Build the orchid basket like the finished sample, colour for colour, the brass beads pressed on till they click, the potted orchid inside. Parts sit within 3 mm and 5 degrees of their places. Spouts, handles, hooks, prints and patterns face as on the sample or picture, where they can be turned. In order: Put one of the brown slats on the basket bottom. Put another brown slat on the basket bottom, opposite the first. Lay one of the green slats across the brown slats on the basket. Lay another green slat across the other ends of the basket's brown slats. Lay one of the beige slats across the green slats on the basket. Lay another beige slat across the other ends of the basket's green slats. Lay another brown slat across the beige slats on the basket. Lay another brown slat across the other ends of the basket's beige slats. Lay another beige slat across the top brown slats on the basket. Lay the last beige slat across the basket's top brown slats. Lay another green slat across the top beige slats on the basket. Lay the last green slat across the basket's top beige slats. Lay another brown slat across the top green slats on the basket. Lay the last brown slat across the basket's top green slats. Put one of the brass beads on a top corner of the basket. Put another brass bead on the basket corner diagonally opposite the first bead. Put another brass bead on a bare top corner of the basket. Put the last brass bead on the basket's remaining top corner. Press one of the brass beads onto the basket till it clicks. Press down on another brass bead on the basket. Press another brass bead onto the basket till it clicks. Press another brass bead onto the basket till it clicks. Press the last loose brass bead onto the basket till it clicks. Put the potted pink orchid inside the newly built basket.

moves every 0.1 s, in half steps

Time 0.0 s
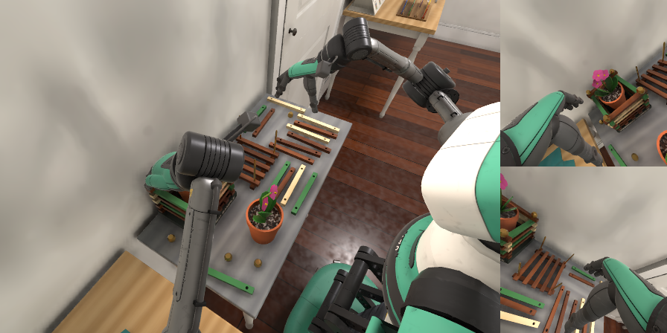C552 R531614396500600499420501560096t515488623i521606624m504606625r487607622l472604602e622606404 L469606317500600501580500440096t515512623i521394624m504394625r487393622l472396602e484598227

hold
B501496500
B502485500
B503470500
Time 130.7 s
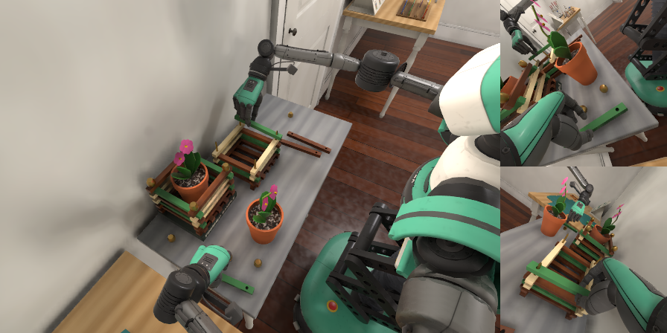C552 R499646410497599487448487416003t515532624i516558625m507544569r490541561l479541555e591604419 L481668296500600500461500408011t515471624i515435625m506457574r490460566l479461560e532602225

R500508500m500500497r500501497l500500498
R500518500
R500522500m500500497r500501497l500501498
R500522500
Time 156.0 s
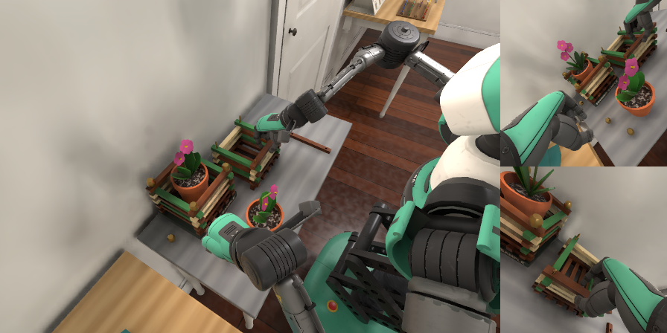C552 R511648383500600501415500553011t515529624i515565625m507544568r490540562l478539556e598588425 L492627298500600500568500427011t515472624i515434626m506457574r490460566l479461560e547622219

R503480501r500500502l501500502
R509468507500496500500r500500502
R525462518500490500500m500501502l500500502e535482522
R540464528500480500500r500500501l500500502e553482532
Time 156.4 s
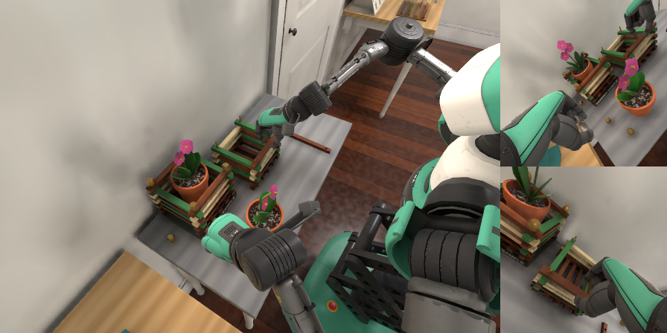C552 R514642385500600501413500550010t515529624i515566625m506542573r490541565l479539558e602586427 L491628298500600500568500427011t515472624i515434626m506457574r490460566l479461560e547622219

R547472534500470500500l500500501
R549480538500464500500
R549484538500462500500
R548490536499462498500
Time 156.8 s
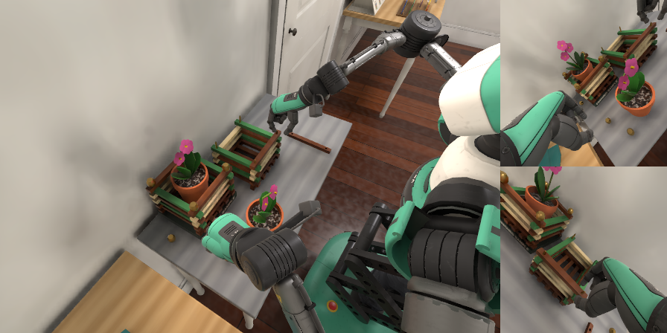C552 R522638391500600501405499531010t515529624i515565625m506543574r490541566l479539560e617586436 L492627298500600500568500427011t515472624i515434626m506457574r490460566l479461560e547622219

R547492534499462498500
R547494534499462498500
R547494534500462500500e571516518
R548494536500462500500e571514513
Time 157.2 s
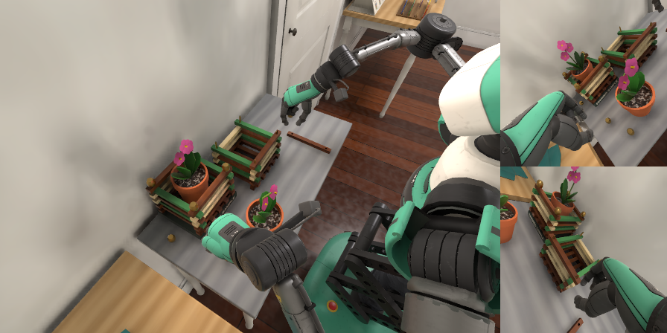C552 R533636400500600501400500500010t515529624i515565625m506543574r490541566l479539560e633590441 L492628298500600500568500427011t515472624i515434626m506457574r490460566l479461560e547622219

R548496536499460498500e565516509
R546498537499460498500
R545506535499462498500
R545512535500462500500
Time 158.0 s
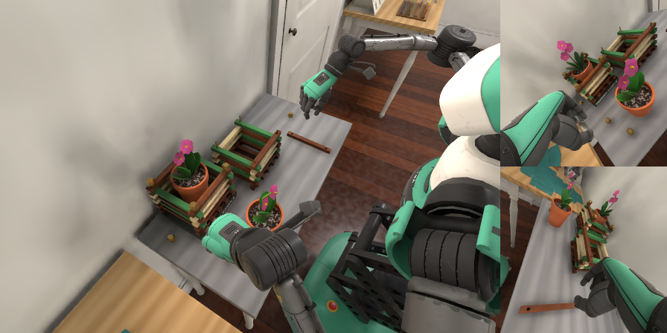C552 R550640413500600499414500450010t515529624i515565625m506543574r490541566l479539560e652599443 L492627298500600500568500427011t515472624i515434626m506457574r490460566l479461560e547622219

R520552516500460500500
R512556508502460499500
R506558504502462499500e479514502
R503564503500466500500e475516502
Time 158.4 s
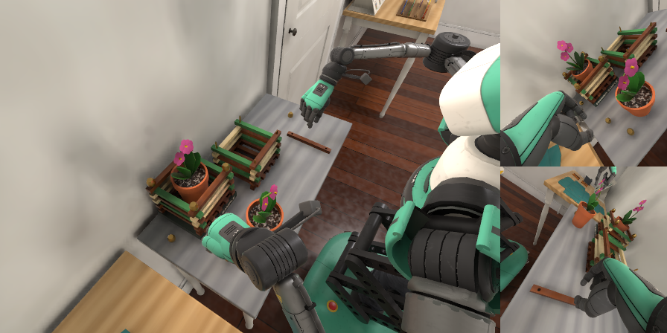C552 R554653416500600500434500425010t515529624i515565625m506543574r490541566l479539560e651604443 L492627298500600500568500427011t515472624i515434626m506457574r490460566l479461560e547622219

R501570502500470500500e477520501
R500566500500480500500
R500550500500490500500
R500530500
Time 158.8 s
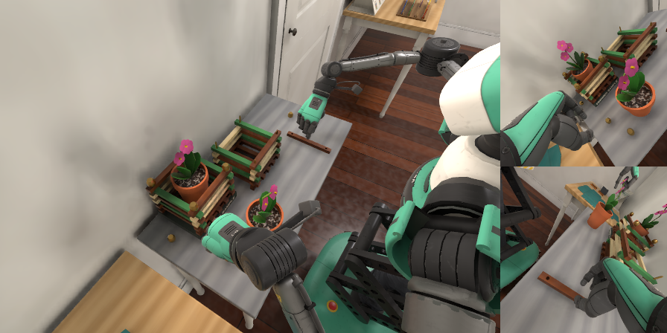C552 R554666416501600499446499416010t515529624i515565625m506543574r490541566l479539560e647608444 L492627298500600500568500427011t515472624i515434626m506457574r490460566l479461560e547622219

R500512500
hold
hold
hold
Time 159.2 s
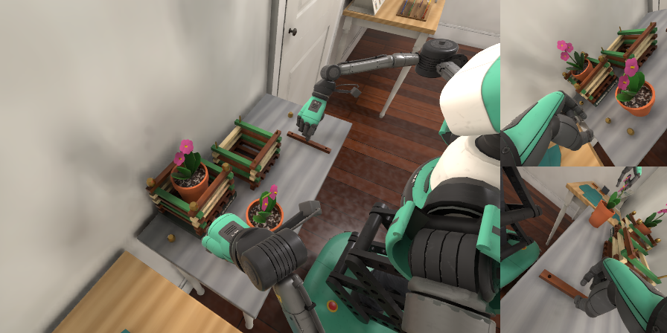C552 R554668416500600499446500416010t515529624i515565625m506543574r490541566l479539560e647608443 L492627298500600500568500427011t515472624i515434626m506457574r490460566l479461560e547622219

R500514500
R500528500
R502534499
R502528499
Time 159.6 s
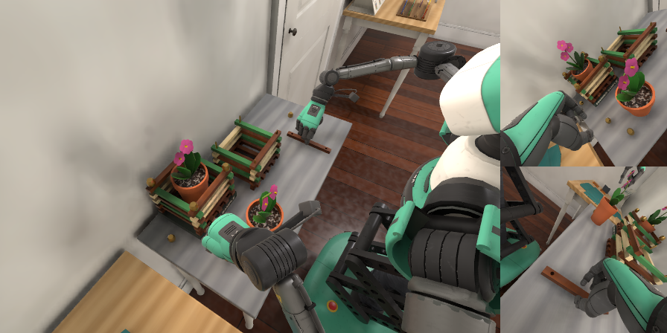C552 R554674416501600499446500416010t515529624i515565625m506543574r490541566l479539560e646610443 L492628298500600500568500427011t515472624i515434626m506457574r490460566l479461560e547622219

R500516500
R500506500
hold
hold
Rt500502500i500497500
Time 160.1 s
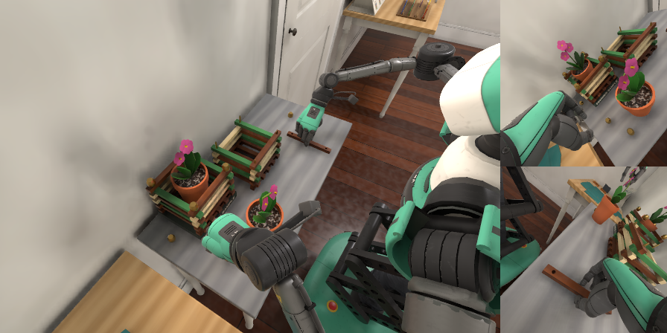C552 R554675416500600499446500416010t515529624i515565625m506543574r490541566l479539560e646611443 L492627298500600500568500427011t515472624i515434626m506457574r490460566l479461560e547622219

Rt500504500i500495500
Ri500495500
Rt500504500i501495500
Rt500503500i501494500
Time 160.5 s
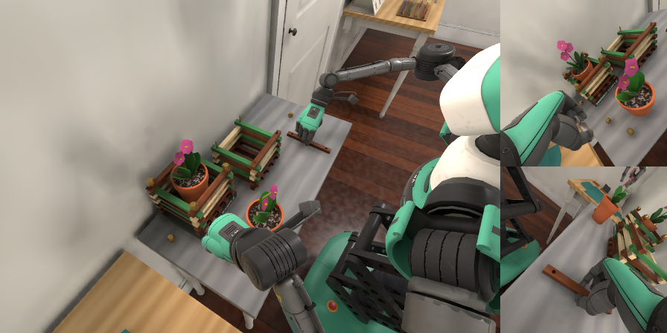C552 R554675416500600499446500416005t515532624i515561626m506543574r490541566l479539560e646611443 L492627298500600500568500427011t515472624i515434626m506457574r490460566l479461560e547622219

Ri501495498
Rt501510497i502489496m500500498r500500498l500500498
Rt502518494i503484493m500500497r500500497l501500497
Rt502519493
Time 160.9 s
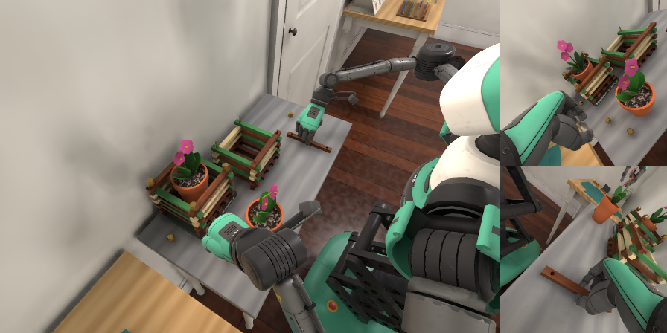C552 R554675416500600499446500416004t515532624i516559625m506543573r490541565l478539559e646611443 L492627298500600500568500427011t515472624i515434626m506457574r490460566l479461560e547622219

Rt502519493i502483493m500500497r500500497l501501497
R500496500m500500497r500500497
R500488500t502517494i502482493m500500497l500500498
R500474500m500500497r500500497l500500498
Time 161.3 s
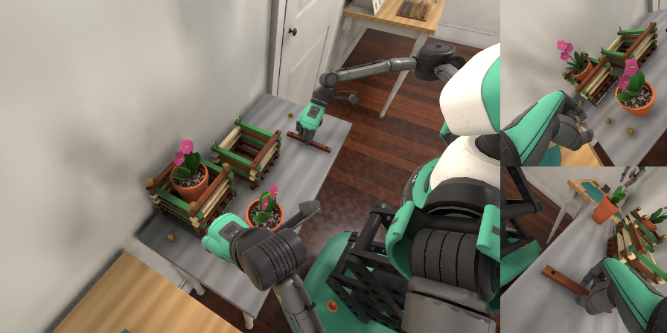C552 R554674416500600499446500416002t515534624i516559625m506544569r490541561l479540555e646611443 L492627298500600500568500427011t515472624i515434626m506457574r490460566l479461560e547622219

R500454500500502500500
R499438498500506500500m500500497r499501497l500501498e512474502
R499424498500516500500e518468501
R500414500500526500500t503518494m500500497r500501498l500501498e522468499
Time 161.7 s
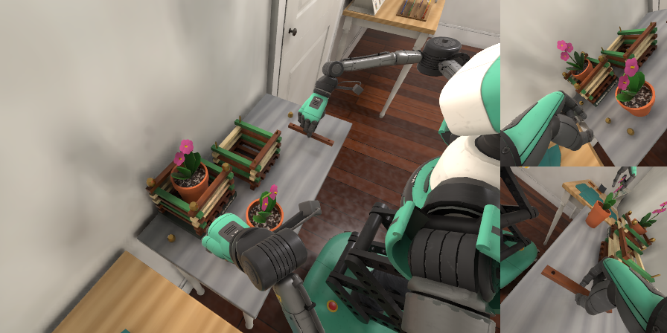C552 R554665416500600499443500418002t515534624i516559625m506544566r490541558l479540553e648606444 L492628298500600500568500427011t515472624i515434626m506457574r490460566l479461560e547622219

R497416499500532500500
R493424499500536500500
R483430496500538500500m500501498r499501499l500501499
R473432494500538500500
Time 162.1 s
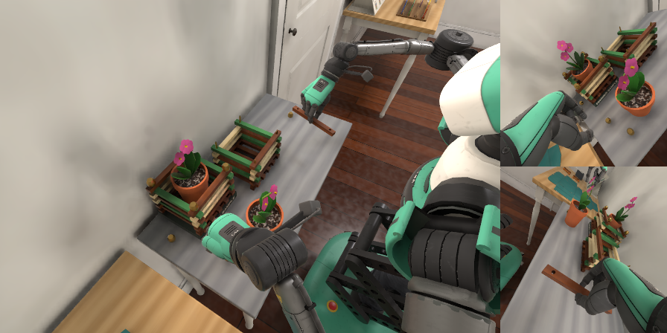C552 R553648416500600500425500434002t515534624i516559625m507544564r490542557l478541551e652601443 L492627298500600500568500427011t515472624i515434626m506457574r490460566l479461560e547622219

R459442491500536500500
R448452490500536500500
R438466487498538501500e452470499
R434478487498538501500
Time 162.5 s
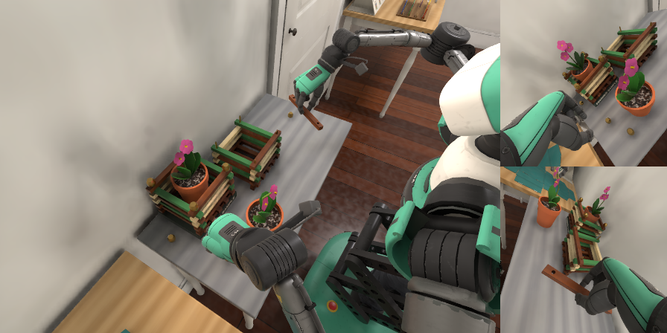C552 R542636414500600499409500459003t515534624i516559625m507545562r490542556l478542551e645596443 L492627298500600500568500427011t515472624i515434626m506457574r490460566l479461560e547622219

R431490486501538502500
R429498487501538502500
R428502485501538502500
R428502485500538500500
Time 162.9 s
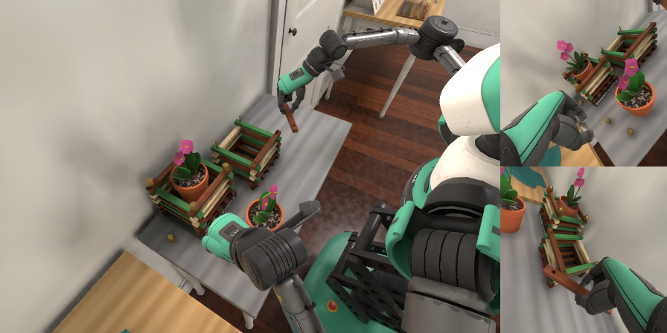C552 R529635411500600499402500482003t515534624i516559625m507545562r490542556l478542551e632591441 L492627298500600500568500427011t515472624i515434626m506457574r490460566l479461560e547622219

R428504485500536500500e428478479
R429504487501538502500e428478474
R429504487501538502500e426480469
R429504487501538502500
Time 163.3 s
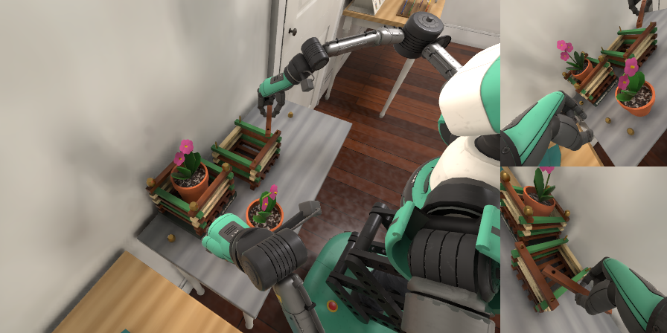C552 R512636407500600499401500513003t515534624i516559625m507545562r490542556l478542551e617587436 L492628298500600500568500427011t515472624i515434626m506457574r490460566l479461560e547622219

R429504487501538502500
R429506487502538499500
R426506486502536499500
R426506484500534500500
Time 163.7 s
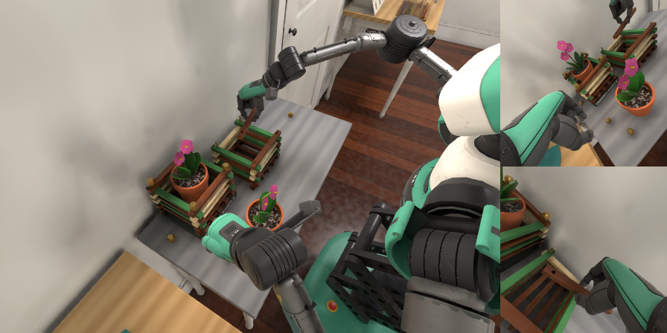C552 R497636404500600500408500539003t515534624i516559625m507545562r490542556l478542551e600586425 L492627298499600500568500427011t515472624i515434626m506457574r490460566l479461560e547622219

R431506486501528502500
R437504490501518502500
R451502493500510500500
R467504494500504500500
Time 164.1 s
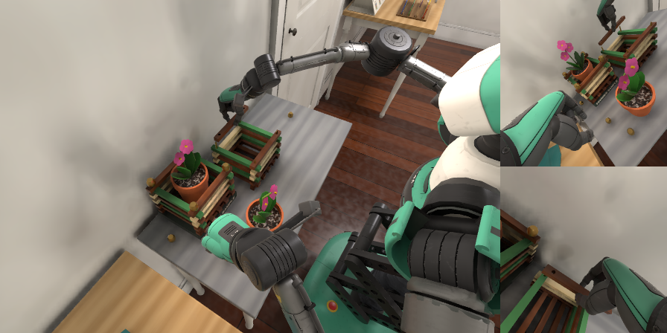C552 R485637401500600500414500551003t515534624i516559625m507545562r490542556l478542551e588588413 L491628298500600500568500427011t515472624i515434626m506457574r490460566l479461560e547622219

R483502496
R493500499e493494490
hold
hold
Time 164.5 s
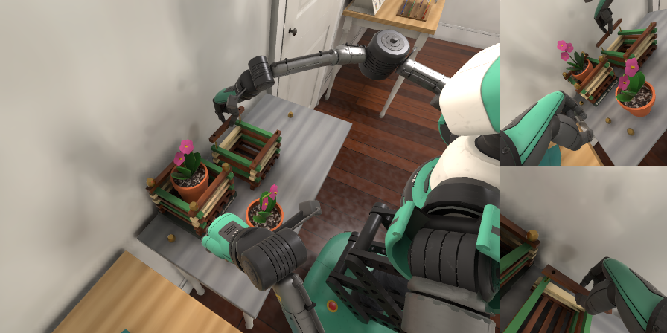C552 R481637401500600500415500552003t515534624i516559625m507545562r490542556l478542551e586588410 L492627298500600500568500427011t515472624i515434626m506457574r490460566l479461560e547622219

hold
hold
R501504502499500498500
R500508500498498496500
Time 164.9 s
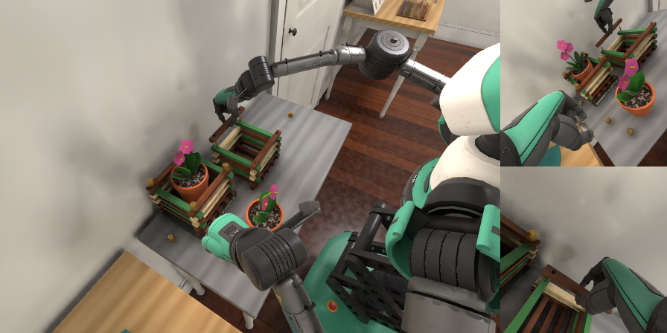C552 R481637401500600500415500552003t515534624i516559625m507545562r490542556l478542551e586588410 L492628298500600500568500427011t515472624i515434626m506457574r490460566l479461560e547622219

R500514500498498496500
R500514500
R500516500
R500516500
